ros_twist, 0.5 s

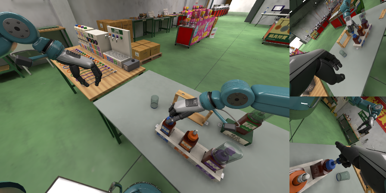R 429 -73 968, 19 10 -98, -2 100 10, 0, tips 65 96 80, 22 49 70, 5 49 73. L 436 309 1092, 0 0 -100, -57 82 0, 22, tips 15 -29 124, 24 -65 126, 7 -65 126. Base. Head 12 45. Camera 157 17 1341, 70 15 -70, 21 -98 0

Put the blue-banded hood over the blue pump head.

right_twist: {linear: {x: 0.000, y: 0.001, z: 0.066}, angular: {x: -0.07, y: 0.17, z: 0.00}}
right_gripper: {position: 0.000}
right_thumb: {thumb_x: 0.000, thumb_y: 0.000, thumb_z: 0.000}
right_index: {index_x: 0.000, index_y: 0.000, index_z: 0.000}
right_middle: {middle_x: 0.000, middle_y: 0.000, middle_z: -0.003}
left_twist: {linear: {x: 0.000, y: 0.000, z: 0.000}, angular: {x: 0.00, y: 0.00, z: 0.00}}
left_gripper: {position: 0.022}
left_thumb: {thumb_x: 0.000, thumb_y: 0.000, thumb_z: 0.000}
left_index: {index_x: 0.000, index_y: 0.000, index_z: 0.000}
left_middle: {middle_x: 0.000, middle_y: 0.000, middle_z: 0.000}
cmd_vel: {linear: {x: 0.000, y: 0.000}, angular: {z: 0.000}}
head: {pan: 0.00, tilt: 0.00}
